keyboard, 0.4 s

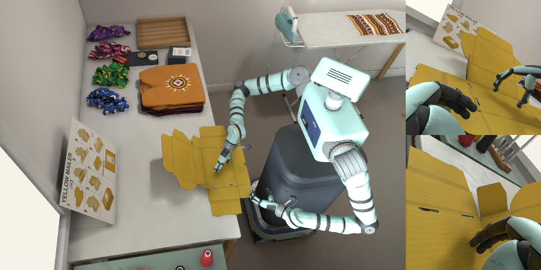R 153 1333 783, 1 100 0, -65 1 -76, 60, tips 13 4 105, 18 76 105, 4 77 105. L 323 1334 652, -24 27 93, 97 2 25, 63, tips 13 -2 105, 18 -77 105, 3 -77 105. Base. Camera 1368, 3 81 59, 100 -4 0

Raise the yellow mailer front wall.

R> a9 f2 w8 k1 q21 j1 z4 L> d13 f40 w55 i20 q1 j3
